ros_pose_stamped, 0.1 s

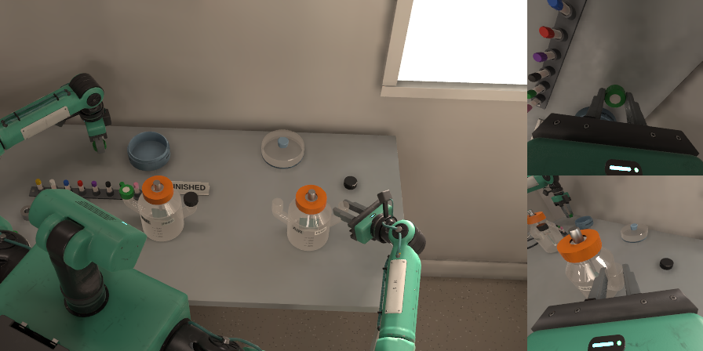R 693 -257 120, 31 89 -35, 95 -33 0, 27. L 619 449 64, 1 1 -100, 68 74 2, 35. Base. Camera -417 -600 1641, 56 29 -77, 47 -88 1
right_pose: {position: {x: 0.6931, y: -0.2573, z: 0.1204}, orientation: {x: -0.669, y: -0.477, z: -0.464, w: 0.331}}
right_gripper: {position: 0.0267}
left_pose: {position: {x: 0.6186, y: 0.4488, z: 0.0645}, orientation: {x: 0.364, y: 0.931, z: 0.006, w: 0.005}}
left_gripper: {position: 0.0349}
base: {forward: 0.0000, left: 0.0000, turn_left: 0.000}

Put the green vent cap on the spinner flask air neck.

right_pose: {position: {x: 0.6930, y: -0.2570, z: 0.1209}, orientation: {x: -0.669, y: -0.475, z: -0.465, w: 0.331}}
right_gripper: {position: 0.0000}
left_pose: {position: {x: 0.5969, y: 0.4280, z: 0.1133}, orientation: {x: 0.322, y: 0.946, z: 0.030, w: 0.038}}
left_gripper: {position: 0.0000}
